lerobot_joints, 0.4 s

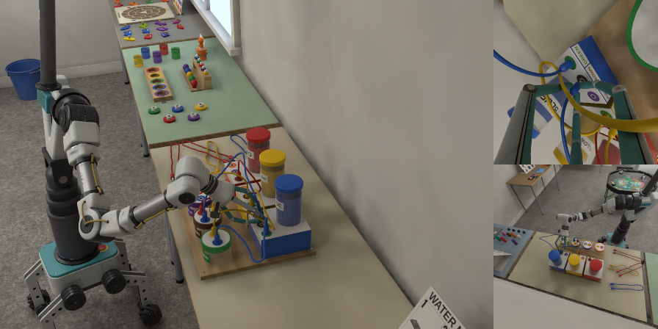R joints -11 51 68 94 -116 80 44, 456 -751 130, 68 -23 -70, -3 94 -34, 14, tips 0 -13 198, 13 8 198, -9 7 197. Torso joints 202. Base. Camera -269 -1954 1224, 42 73 -54, 86 -51 -3
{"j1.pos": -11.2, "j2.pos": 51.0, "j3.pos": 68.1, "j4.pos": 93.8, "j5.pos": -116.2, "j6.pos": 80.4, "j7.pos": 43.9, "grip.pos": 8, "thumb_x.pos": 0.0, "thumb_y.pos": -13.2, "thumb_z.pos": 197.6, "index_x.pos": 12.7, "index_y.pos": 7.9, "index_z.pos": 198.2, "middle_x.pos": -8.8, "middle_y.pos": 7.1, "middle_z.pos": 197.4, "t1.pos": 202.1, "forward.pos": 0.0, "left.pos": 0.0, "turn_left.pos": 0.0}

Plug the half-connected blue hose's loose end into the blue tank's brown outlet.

{"j1.pos": -11.1, "j2.pos": 50.4, "j3.pos": 67.0, "j4.pos": 92.8, "j5.pos": -116.3, "j6.pos": 79.5, "j7.pos": 43.3, "grip.pos": 13, "thumb_x.pos": 0.0, "thumb_y.pos": 11.7, "thumb_z.pos": 187.6, "index_x.pos": -16.8, "index_y.pos": -9.6, "index_z.pos": 183.2, "middle_x.pos": 18.7, "middle_y.pos": -10.9, "middle_z.pos": 182.9, "t1.pos": 201.6, "forward.pos": 0.0, "left.pos": 0.0, "turn_left.pos": 0.0}
